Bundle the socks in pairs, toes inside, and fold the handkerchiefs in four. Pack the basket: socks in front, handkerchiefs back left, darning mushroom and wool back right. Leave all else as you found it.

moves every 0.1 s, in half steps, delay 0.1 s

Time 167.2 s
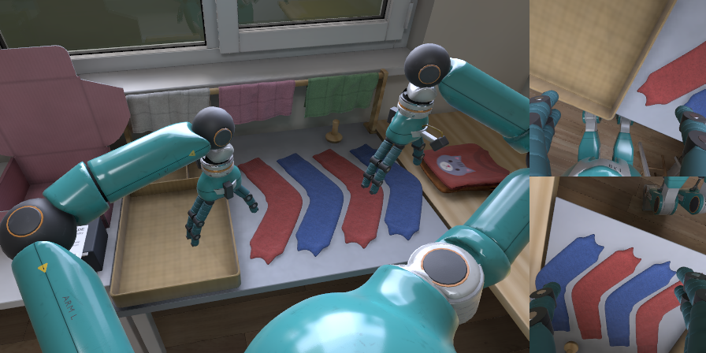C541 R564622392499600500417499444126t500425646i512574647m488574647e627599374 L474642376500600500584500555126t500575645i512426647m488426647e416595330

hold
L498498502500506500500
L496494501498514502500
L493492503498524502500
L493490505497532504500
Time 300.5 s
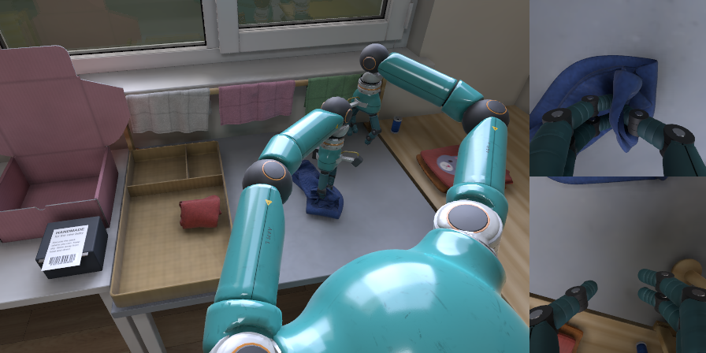C541 R565651470500600500445500583045t500468645i512531647m488531646e621610424 L535668425495599485465484408000t500507642i512491644m488493644e496611371

hold
hold
hold
hold
L500498500t500482490i500515493m500513494
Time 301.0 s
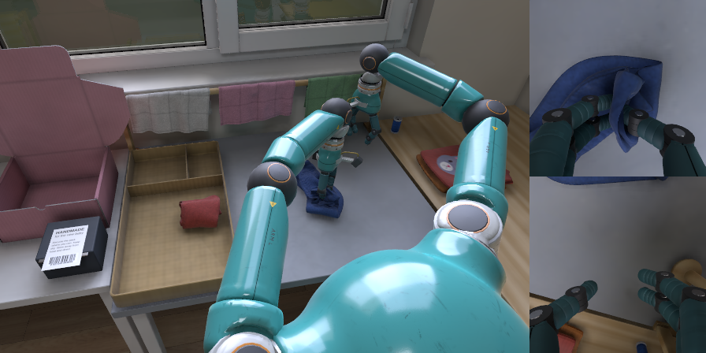C541 R565651470500600500445500583045t500468645i512531647m488531646e621610424 L535669425495599485465484408000t500507642i512491644m488493644e498612371

L500498502t500496498i500504498m500502499
L502498502t500509503i500493502m500491502
L502498502t500513504i500490503m500488503
Lt500514504i500490503m500489503
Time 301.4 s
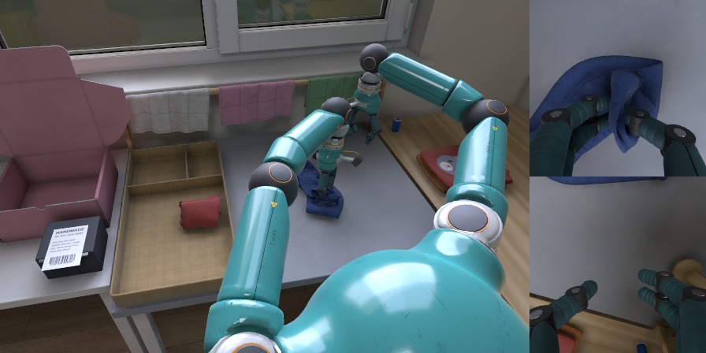C541 R565651470500600500445500583045t500468645i512531647m488531646e621610424 L536668426495599485465484408005t500510643i512488645m488489645e499612371

L500496502t500511502i500492502m500492502
Lt500505500i500496500m500496500
Lt500503500i500496500m500496500
L502498500t500502500
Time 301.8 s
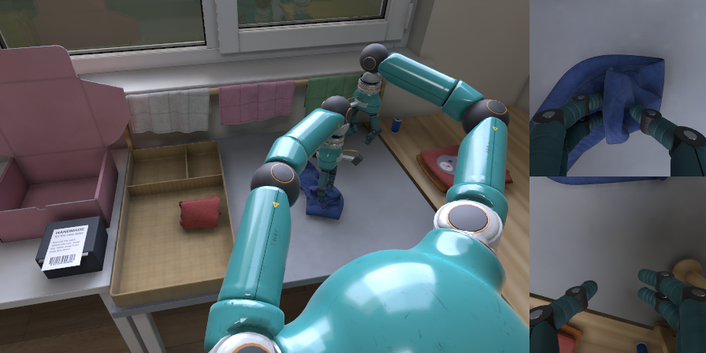C541 R565651470500600500445500583045t500468645i512531647m488531646e621610424 L536668426495599485465484408026t500523646i512479647m488479647e500612371

Lt500503500i500496500m500497500
L500498502
L500498502
L500496500m500499500
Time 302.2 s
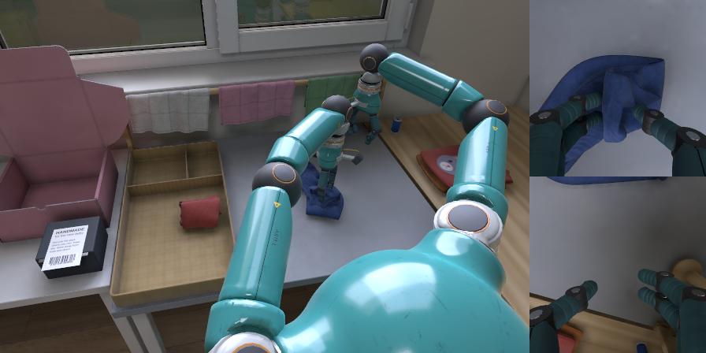C541 R565651470500600500445500583045t500468645i512531647m488531646e621610424 L536667426495599485465484408032t500525646i512476647m488476647e501612371

L500488500
L500478500
L500468500
L500462500
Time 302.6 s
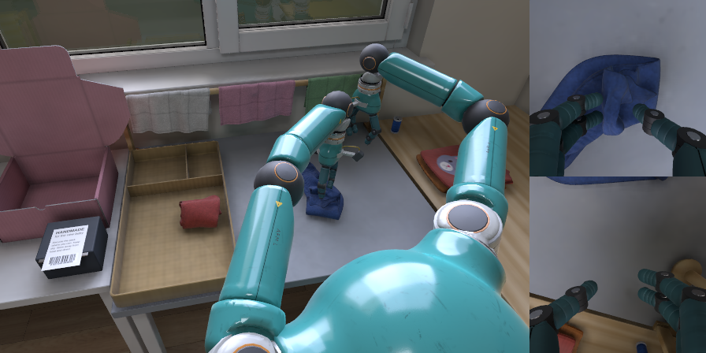C541 R565651470500600500445500583045t500468645i512531647m488531646e621610424 L536664426495599485465484408033t500526646i512475647m488476647e501611370

L500458500
L500458500
L500474498
hold
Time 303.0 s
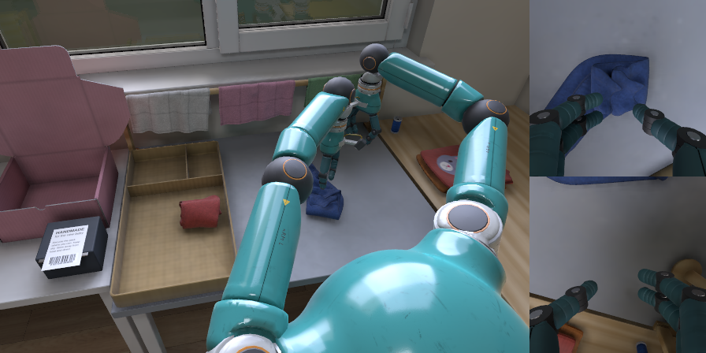C541 R565651470500600500445500583045t500468645i512531647m488531646e621610424 L536655426495599485465485408033t500526646i512475647m488476647e505608369

L500500500
hold
L500500500
R500500498 L498498500t500503500i500497500m500496500
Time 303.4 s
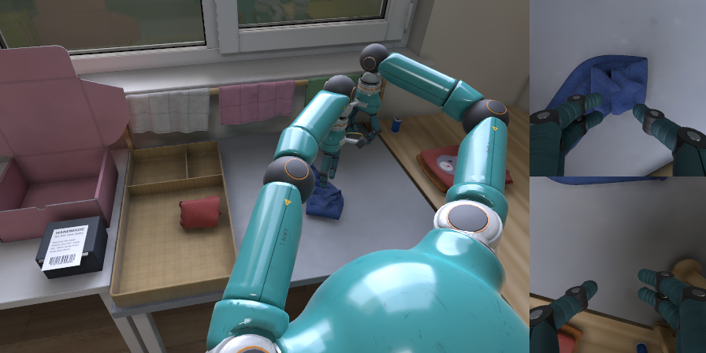C541 R565651470500600500445500583045t500468645i512531647m488531646e621610424 L536655426495599485465484408033t500526646i512475647m488476647e506607369

R493498491500504500500 L487496494502498500500
R487498484500508500500 L476492484504496499500m500497500
R480496476500512500500e501488496 L466490474507494497500
R473496467500516500500e500490498 L457486464509492495500e386458491
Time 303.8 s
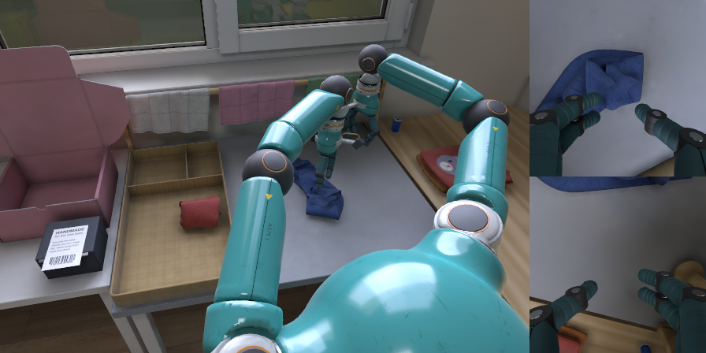C541 R563651467500600500448500585045t500468645i512531647m488531646e621610424 L532654424496599487466487407039t500528646i512473647m488472647e496604370

R470496461500520502500 L450482457511490496500e386454481
R469498456500522502500 L445480454511488498500e391462472
R469498454500522500500 L443482452511490498500t500503500i500497500m500497500
R471500453500522500500 L443484452509490497500
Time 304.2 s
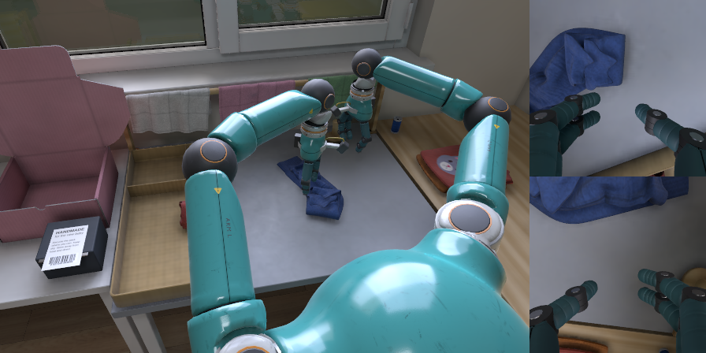C541 R557650458500600500462500592045t500468645i512531647m488531646e621608423 L521650415498600496474495404039t500529646i512472647m488472647e472595366

R471502453500524500500 L442486456507488497500
R471504453500524500500 L440490458502488498500
R471504453500524500500 L438492459500488500500
R471502453500524502500 L438494461498488500500e442490460
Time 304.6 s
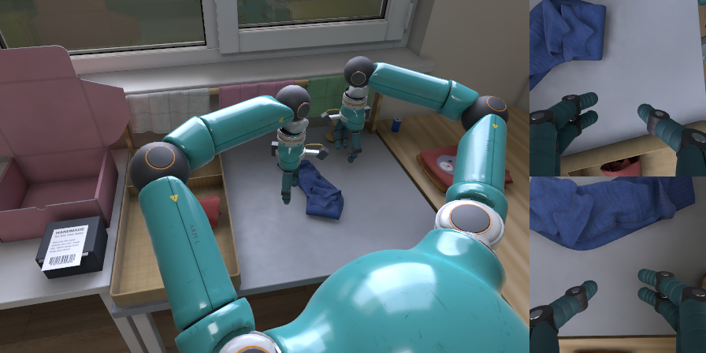C541 R550650448501600500478500598045t500468645i512531647m488531646e620608424 L508647406500600500482501402045t500531646i512470647m488470647e453591358

R471502453500522502500 L438494461498488500500e444488456
R473504453500522500500 L438492459498488500500
R473506453500522500500 L438492459500488500500
R476510451500522500500 L438494461500488502500
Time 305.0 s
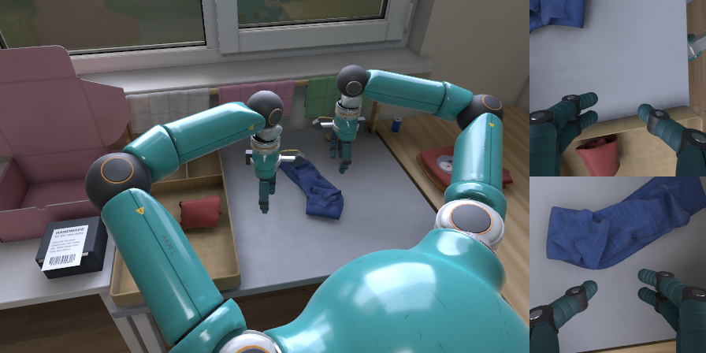C541 R545651437500600501496499600045t500468645i512531647m488531646e617607425 L494646397501600500492500400045t500531646i512470647m488470647e440589348

R478512452500522502500 L438494461498486502500
R480514450500520502500 L438494461498486500500e454500446
R482514450498520500500 L438494461500488500500e459496442
R482514450498520500500 L438492459500488500500e461498441
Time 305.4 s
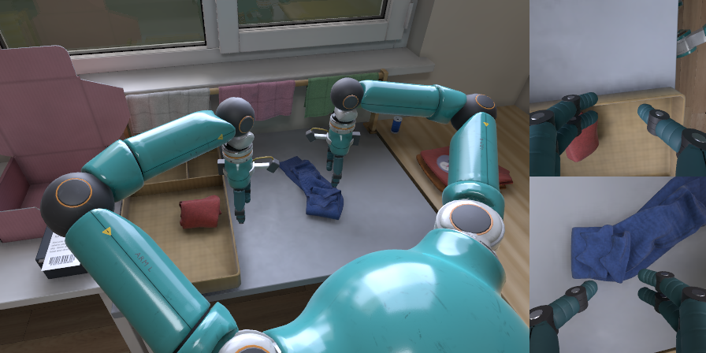C541 R540654426500600501511499599045t500468645i512531647m488531646e614608426 L481644389501600500502500400045t500531646i512470647m488470647e429589337

R481514454500518500500 L442492462498488500500e465502443
R484514463500516500500 L450496469498490500500
R490510474500512500500 L465498480500494502500
R496504487 L484498489
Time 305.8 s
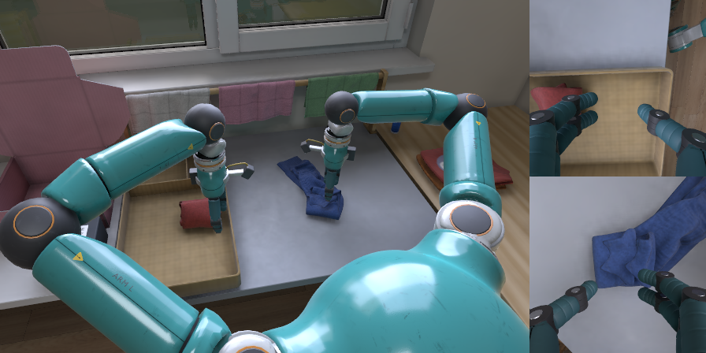C541 R536657417501600500524500597045t500468645i512531647m488531646e610608428 L469643381501600500510500400045t500531646i512470647m488470647e421590325

hold
R500500500
hold
R500504500t500501500i500499500
R498512498t500506499i500495499m500496500
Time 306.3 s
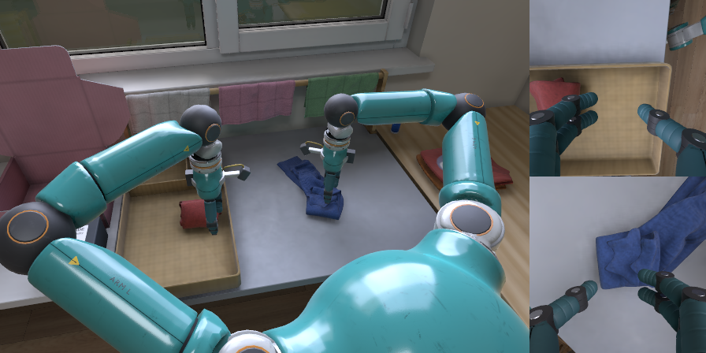C541 R536657416500600500526500597045t500468645i512531647m488531646e609608428 L468643380500600500510500401045t500531646i512470647m488470647e420590323

R497522495t500501500i500499500m500500501e502498500
R495530495t500507499i500494499m500495500e500502502
R493534495t500499500i500501500m500499500
R493538493m500499500
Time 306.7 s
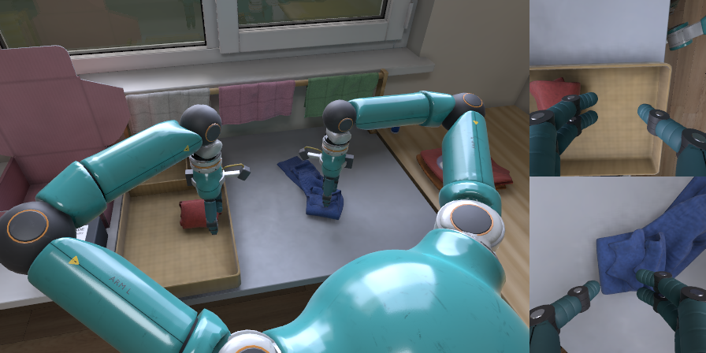C541 R535661416500600500526500597040t500472645i512528646m488529647e609609428 L468643380500600500510500401045t500531646i512470647m488470647e420590323

R493536493m500501500
R495528495i500501500
R496520497
R498510498
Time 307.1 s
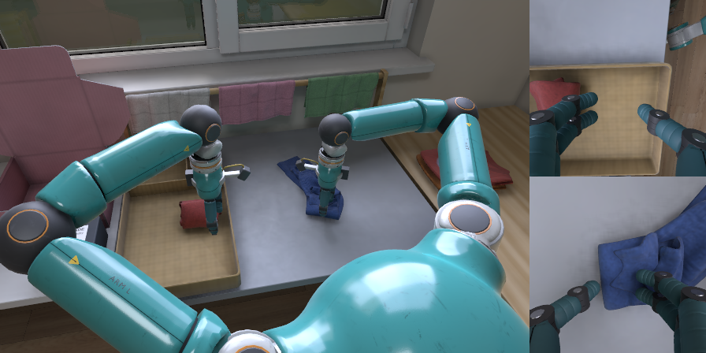C541 R534669414501600500526500597040t500471645i512529646m488528647e607612429 L468643380500600500510500401045t500531646i512470647m488470647e420590323

hold
R500500500
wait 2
R500504500i500500501
hold
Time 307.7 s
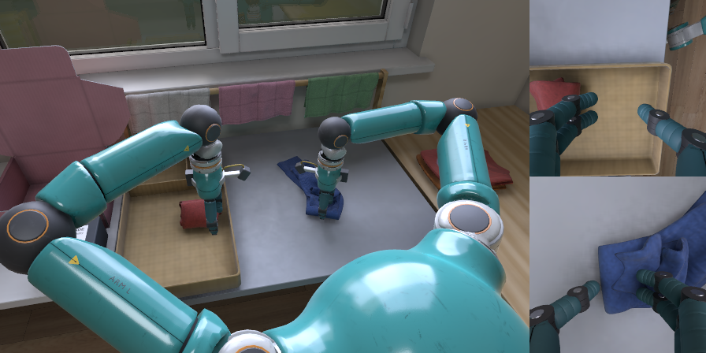C541 R534670414501600500526500597041t500471645i512529646m488529646e607612430 L468643380500600500510500401045t500531646i512470647m488470647e420590323

hold
R500504500
hold
R500504500i500499500
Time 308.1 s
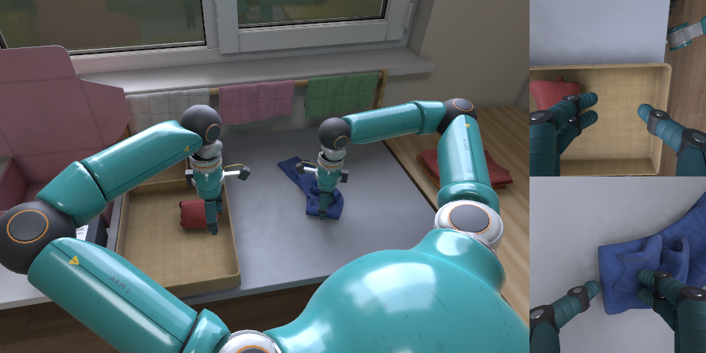C541 R534670414500600500526499597041t500471645i512529647m488528646e607613430 L468643380500600500510500401045t500531646i512470647m488470647e420590323

R500504500
hold
R500506500
Rm500500501
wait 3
Ri500499500m500499501
Rt500501500i500498499m500498499
R500504502t500507499i500493499m500493499
Rt500504501i500496500m500496500
R502504502t500506499i500495499m500495499
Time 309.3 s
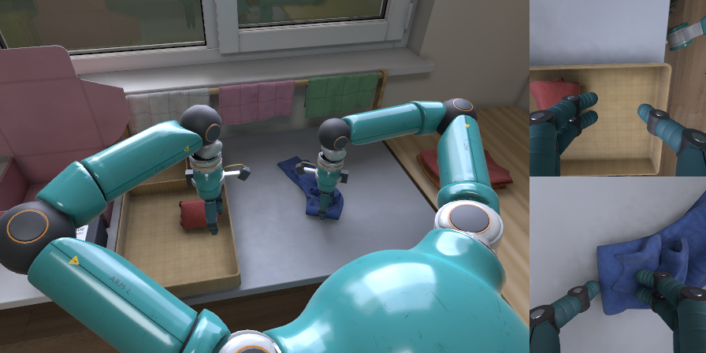C541 R534671414501600501526499597037t500472645i512527646m488526646e607613430 L468643380500600500510500401045t500531646i512470647m488470647e420590323

R502504502t500517494i500486496m500485496
R501506504t500529487i500476492m500476492
Rt500528486i500476491m500476491
R501502504t500518492i500483494m500483494
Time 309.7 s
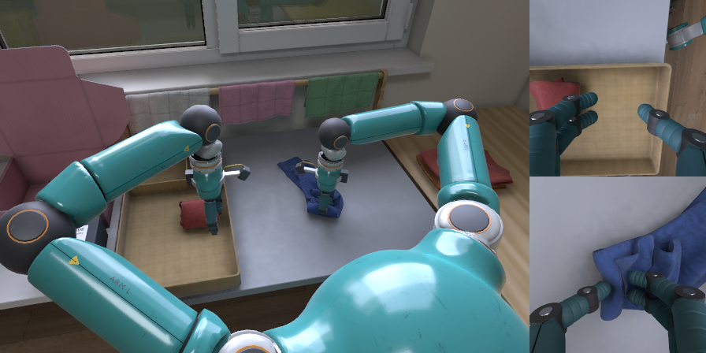C541 R534671415501600501526499597008t500489640i512514643m488513643e607613430 L468643380500600500510500401045t500531646i512470647m488470647e420590323

R501502504t500514494i500487496m500486495
R502504502t500512495i500489496m500488496
R501504504t500516492i500485494m500485494
R501504504t500516493i500486495
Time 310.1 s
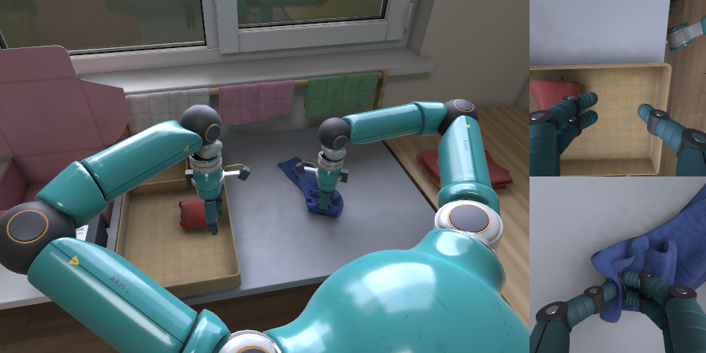C541 R534671415500600500526500597003t500491641i512511643m488510643e608613429 L468643380500600500510500401045t500531646i512470647m488470647e420590323

R501506504t500520490i500483493m500482493
R501506504t500521489i500482492m500481492
R503504507t500522487i500481491m500480491
L500500502
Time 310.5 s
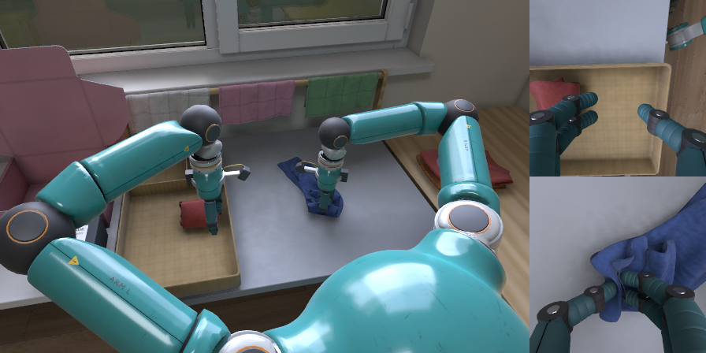C541 R534671416500600500526500597002t500491641i512510644m488510644e608613429 L468643380500600500510500401045t500531646i512470647m488470647e420590323

R501506504t500523487i500481491
R501506504
Rm500480490
R501506504
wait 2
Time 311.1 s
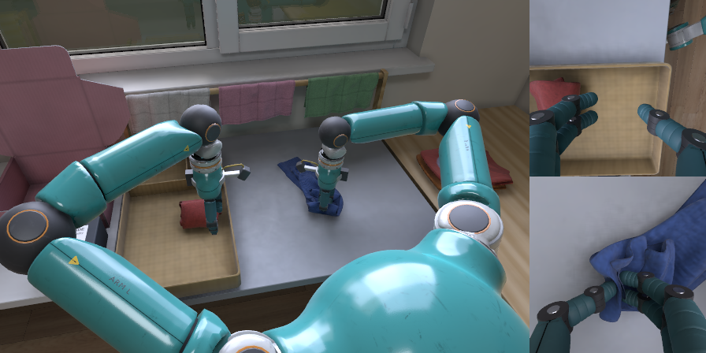C541 R534671417500600500526500597002t500491641i512510644m488510644e608613429 L468643380500600500510500401045t500531646i512470647m488470647e420590323

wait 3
R503494505500498500500
R503482509
R502472512500494502500i500480490
R502466514500490502500m500479490
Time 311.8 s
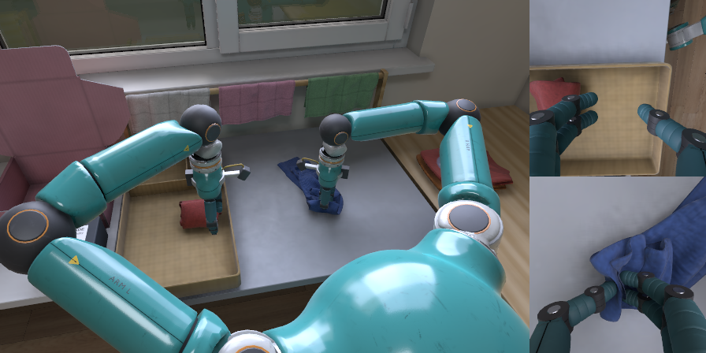C541 R535670418500600500525500597002t500491642i512510644m488510645e609613429 L468643380500600500510500401045t500531646i512470647m488470647e420590323

R503464519500486500500
R502466523498480498500
R499468528498476500500
R499474530498476500500
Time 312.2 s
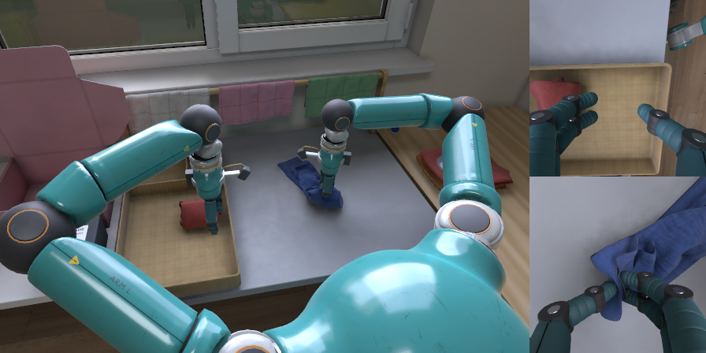C541 R535662422500600500514500599002t500491642i512509644m488510645e610610428 L468643380500600500510500401045t500531646i512470647m488470647e420590323

R498480534496476499500t500524486
R496486538492474499500
R493494539490474498500
R492500537488474498500m500478489
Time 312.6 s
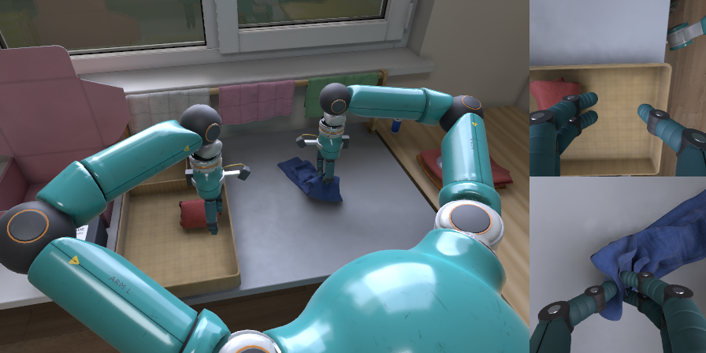C541 R535657429500600496495504600002t500491642i512509644m488510645e609610429 L468643380500600500510500401045t500531646i512470647m488470647e420590323

R490508537487474496500
R488516536487476496500
R488524533487480496500
R489526529488482496500
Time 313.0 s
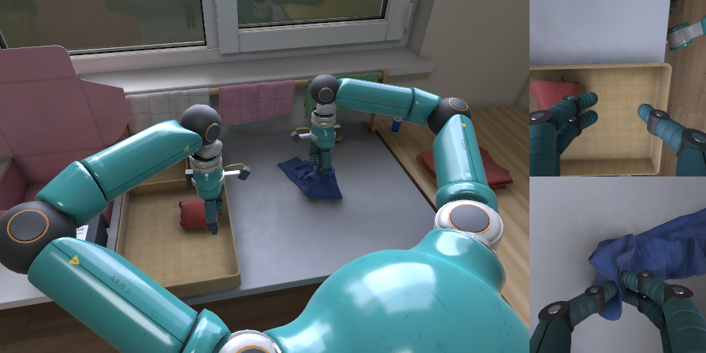C541 R532659437504599486476514596002t500491642i512509644m488510645e603613431 L468643380500600500510500401045t500531646i512470647m488470647e420590323

R492530525488484496500
R492534521488486496500
R493530517490490496500
R494522511492492499500
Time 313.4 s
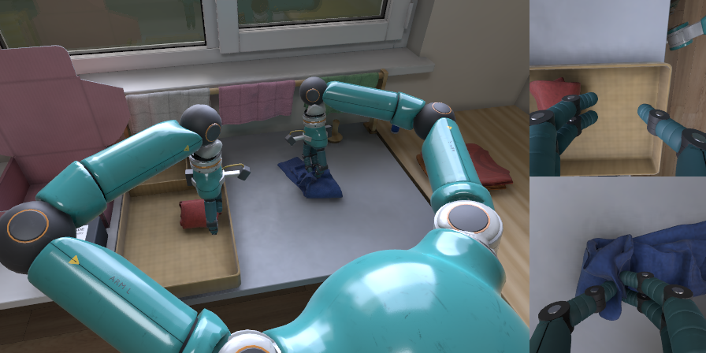C541 R530665442509597478466524591002t500491642i512509644m488510645e596617432 L468643380500600500510500401045t500531646i512470647m488470647e420590323

R497512506
hold
R500500500500500500500
R500500500
hold
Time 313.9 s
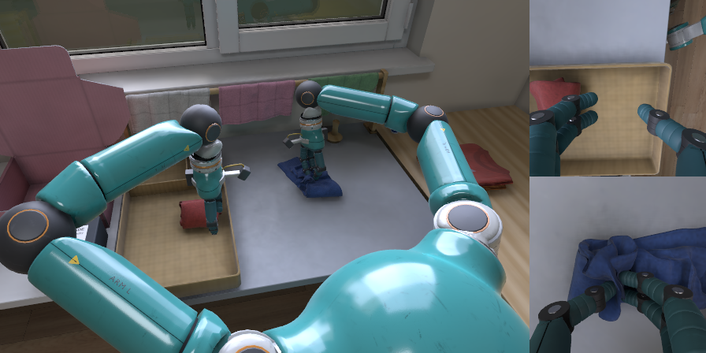C541 R530668444511596474463528588002t500491642i512509644m488510645e594619433 L468643380500600500510500401045t500531646i512470647m488470647e420590323

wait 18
R500498500e498490500
Rt500520489i500484493m500483492
R500496502t500506497i500496498m500495497
R500498502t500493502i500507501m500506501
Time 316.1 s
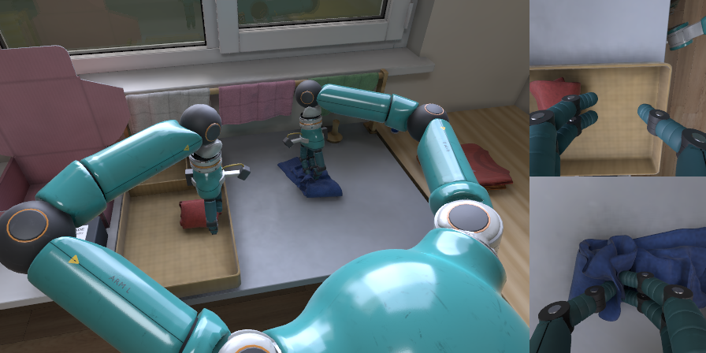C541 R530668444511596474463528589002t500491642i512509644m488510645e594618433 L468643380500600500510500401045t500531646i512470647m488470647e420589323

R500496502t500487503i500512502m500512502
R500496500t500488504m500510502
R500496500t500487502i500511501m500511501
R500496500t500495501i500505501m500505501
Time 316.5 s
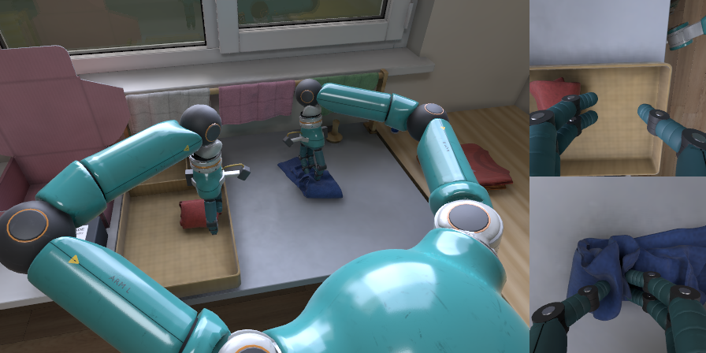C541 R530667444511596474463528588021t500481645i512518646m488518646e593618433 L468643380500600500510500401045t500531646i512470647m488470647e420590323

R498496502t500495500i500505500m500505500
hold
R500498500
R500496500
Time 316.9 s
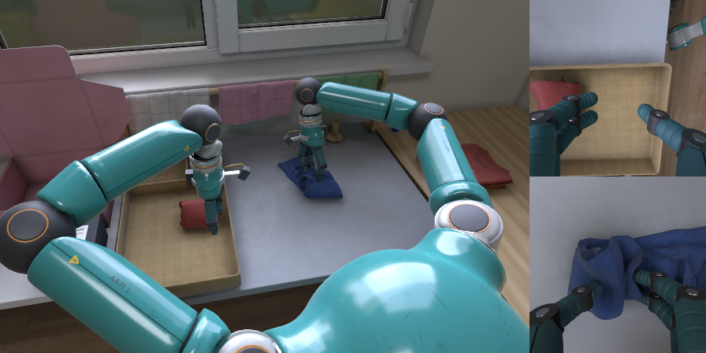C541 R529666444511596474463528588034t500474646i512525646m488524647e593617433 L468643380500600500510500401045t500531646i512470647m488470647e420590323

R500486500
R500474500
R500462500e498476498
R500458500e497466495 Le500502500
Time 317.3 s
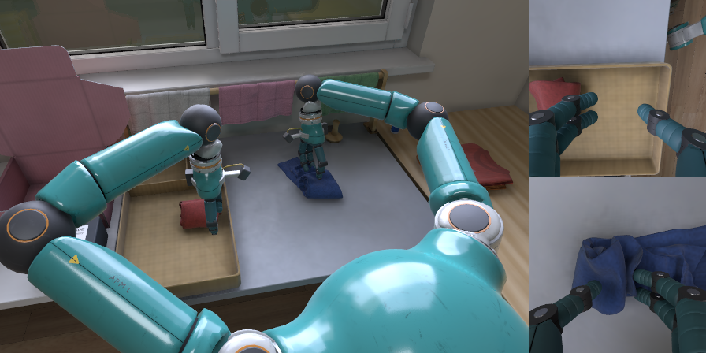C541 R530663444511596474462528588035t500473646i512525646m488525647e593616433 L468643380500600500510500401045t500531646i512470647m488470647e420590323

R500472500e499476496
hold
hold
hold
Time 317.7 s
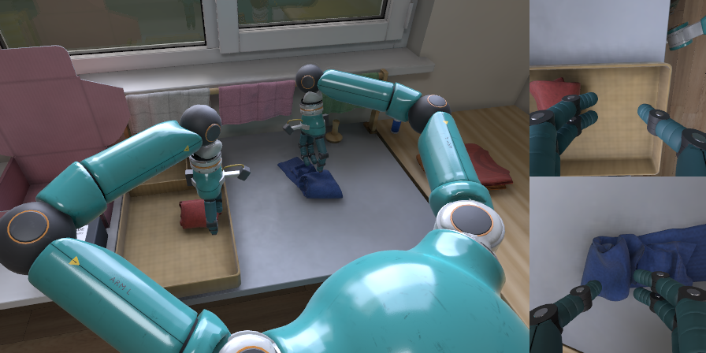C541 R529657444511596474462528588035t500473646i512525646m488525647e592612432 L468643380500600500510500401045t500531646i512470647m488470647e420590323

R504500490506500501500
R507500481512502504500
R511498473517502507500
R512498467521502510500
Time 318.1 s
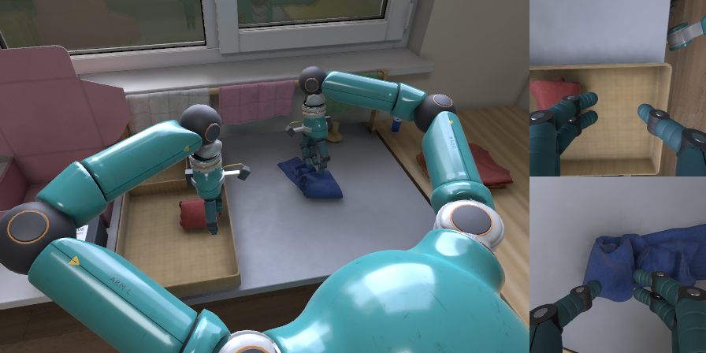C541 R531657442509598480463522590035t500473646i512526646m488525647e595611432 L468643380500600500510500401045t500531646i512470647m488470647e420590323

R512498465521502510500
R512498467519502509500
R509500473515502507500
R508500479513502506500
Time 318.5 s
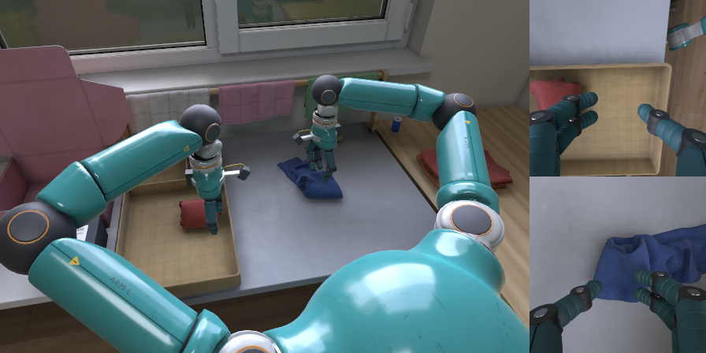C541 R533657435502600495463505593035t500473646i512526646m488525647e605609429 L468643380500600500510500401045t500531646i512470647m488470647e420590323

hold
hold
R500500500
hold
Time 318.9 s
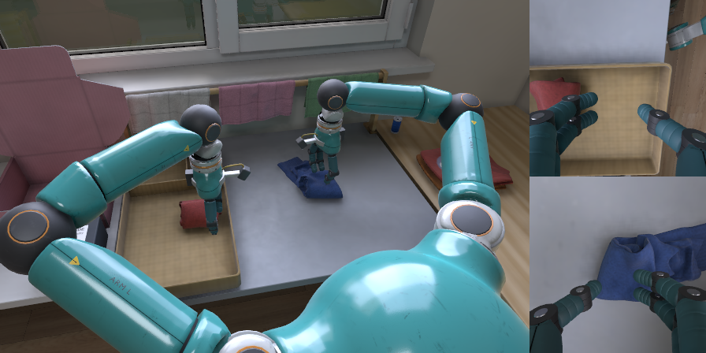C541 R534657433499600500464500593035t500473646i512526646m488525647e608608428 L468643380500600500510500401045t500531646i512470647m488470647e420590323

hold
R500510498500502500500t500498500i500502500m500502500
R501522496500506500500
R503530496500508500500m500502500
R503534494500508500500
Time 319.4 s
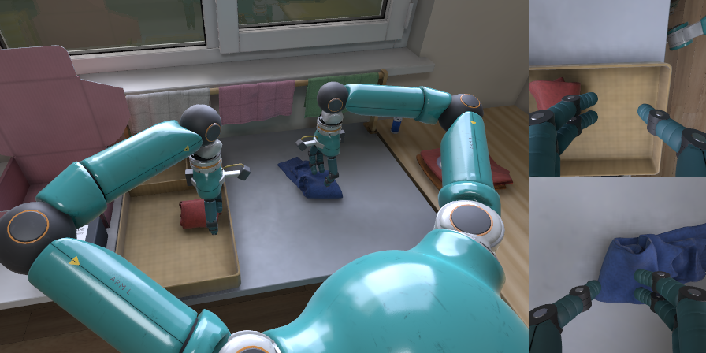C541 R534659433500600500466500594038t500472646i512527646m488527647e608609429 L468643380500600500510500401045t500531646i512470647m488470647e420590323

R503538494500508500500
R503536494500508500500
R503530494500506500500
R503522496500506500500
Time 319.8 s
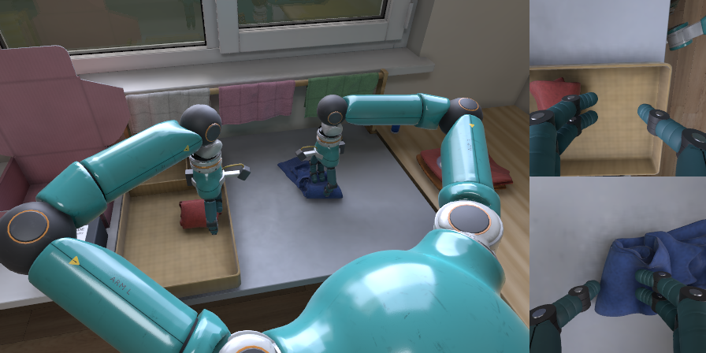C541 R534667431500600500472500596039t500471646i512527646m488528647e609612429 L468643380500600500510500401045t500531646i512470647m488470647e420590323

R500512498
hold
hold
Ri500501501
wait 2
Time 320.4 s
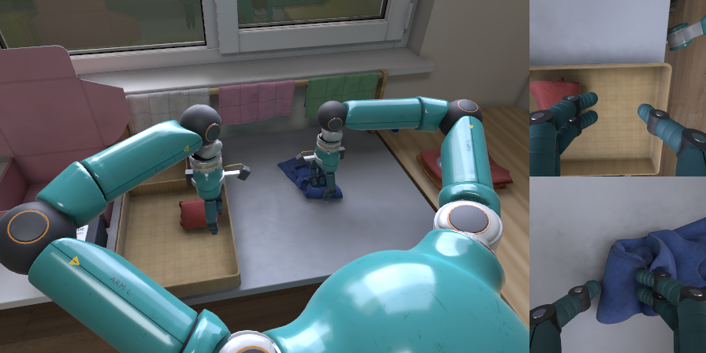C541 R534670431499600500474500597040t500471646i512528647m488528647e610613429 L468643380500600500510500401045t500531646i512470647m488470647e420590323

R502504500
R502506500
hold
hold
hold
Rm500499499
R500506500i500501500
hold
hold
Rm500500501
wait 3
Rt500501499
Rt500506499i500497500m500497500
R502506502t500504500m500496500
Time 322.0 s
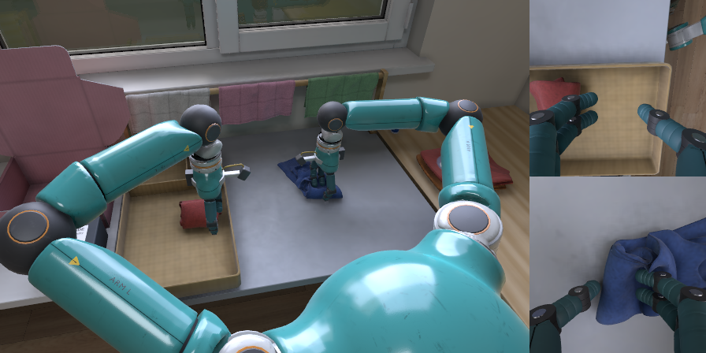C541 R534670431499600500474500597039t500472645i512528646m488528646e610613429 L468643380500600500510500401045t500531646i512470647m488470647e420590323

Rt500507498i500495499m500495499
R500506502t500517494i500486496m500485496
R500504502t500528487i500477493m500476492
R500504502t500528486i500477492m500476491
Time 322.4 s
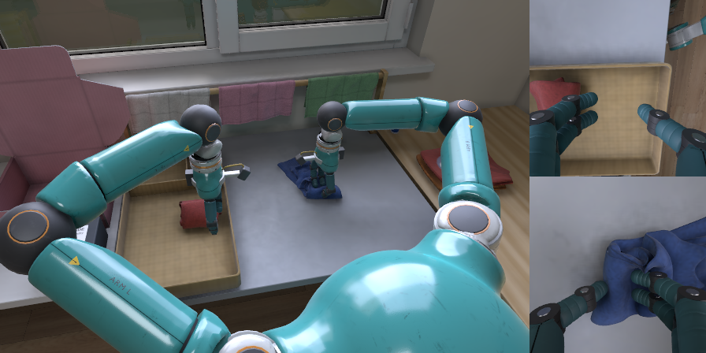C541 R534670432499600500474500597018t500484642i512519644m488520645e610613429 L468643380500600500510500401045t500531646i512470647m488470647e420590323

R500504502t500520490i500481493m500481493
R500504502t500515494i500486496m500486496
R500504502t500514494
R500504502t500517492i500484494m500484494
R499506504t500519490i500483493m500483493
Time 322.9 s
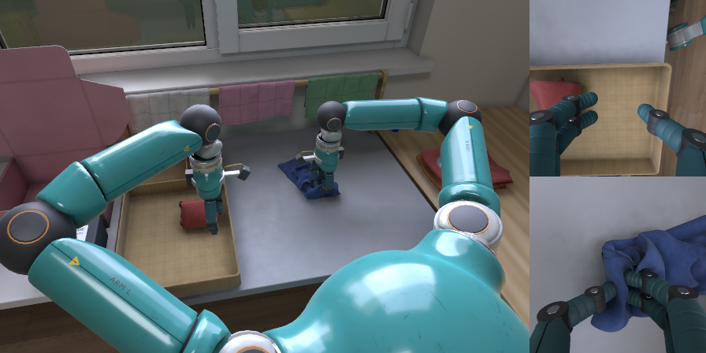C541 R534670432499600500474500597004t500491641i512512644m488512644e610613429 L468643380500600500510500401045t500531646i512470647m488470647e420590323

R499506504t500520489i500482492m500482492
R499504504t500521488i500481492m500481492
R499504504
R499506506i500481492m500480491
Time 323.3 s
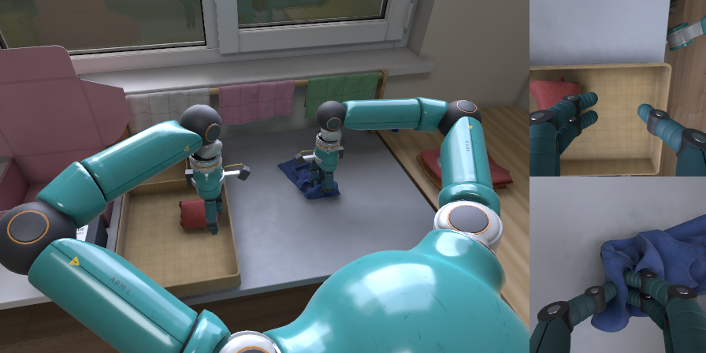C541 R534670433499600500474500597003t500492641i512512644m488512644e609613429 L468643380500600500510500401045t500531646i512470647m488470647e420590323

Rt500522488
R499504504i500480492
R499504504i500480491
R499506504t500523487
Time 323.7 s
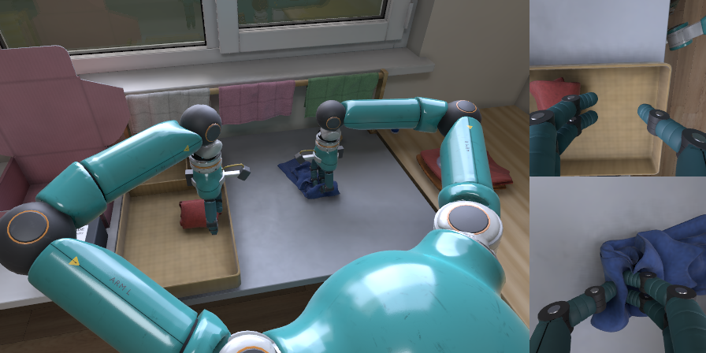C541 R534670433499600500474500597003t500491641i512512645m488512644e609614429 L468643380500600500510500401045t500531646i512470647m488470647e420590323

Rm500480491
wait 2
Rm500479490
hold
R500504502i500480490
R497496504
R497484506500498498500
R494472509
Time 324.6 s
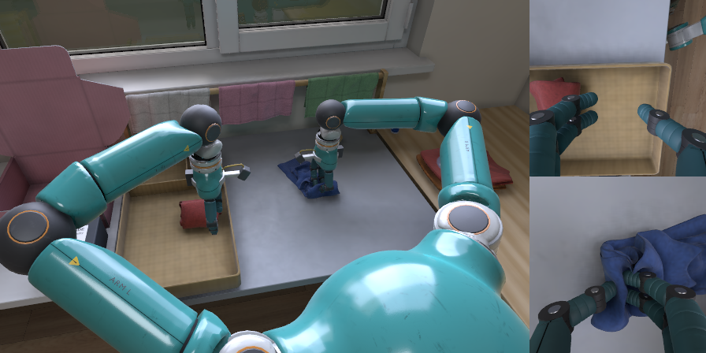C541 R534670434500600500474500597003t500491642i512512645m488512645e609613429 L468643380500600500510500401045t500531646i512470647m488470647e420590323

R494464511500496498500
R491462515500494500500i500479490
R489464518500492500500
R488468522500490500500
